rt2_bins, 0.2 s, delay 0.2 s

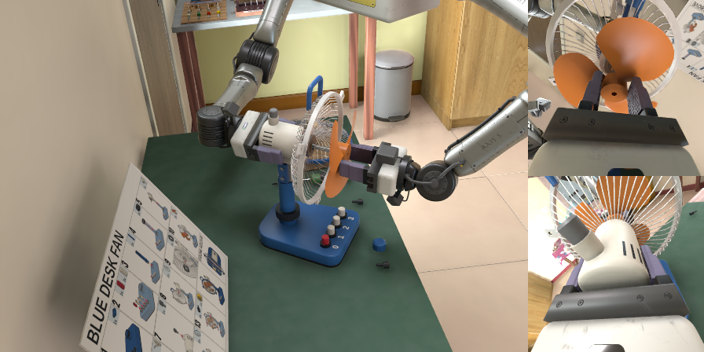R 446 216 238, -51 86 -6, 82 46 -34, 69. L 374 342 223, 51 -86 6, 85 49 -17, 41. Base. Camera 983 1041 812, -42 -72 -55, -83 55 -9

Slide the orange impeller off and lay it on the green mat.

0 128 128 128 128 128 128 94 140 145 121 170 129 119 171 128 128 128
